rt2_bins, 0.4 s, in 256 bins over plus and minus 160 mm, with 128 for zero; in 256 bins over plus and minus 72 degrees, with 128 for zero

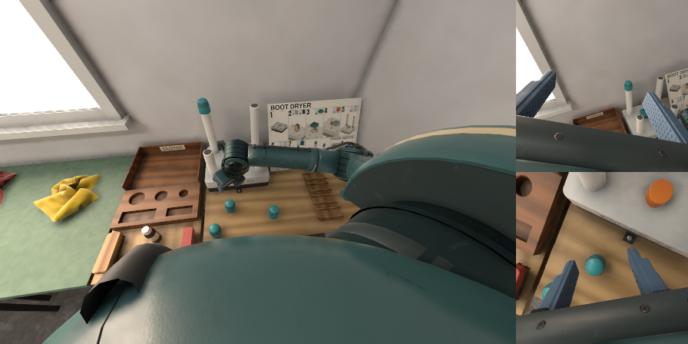R 460 -142 913, 33 8 -94, 23 -97 0, 62. L 424 144 1418, 80 -57 -18, -59 -71 -38, 110. Base. Head -32 50. Camera 95 -40 1418, 54 -33 -77, -52 -85 0

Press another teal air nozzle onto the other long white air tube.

0 97 135 87 128 128 130 110 128 128 128 128 128 128 0 128 128 128 128 128
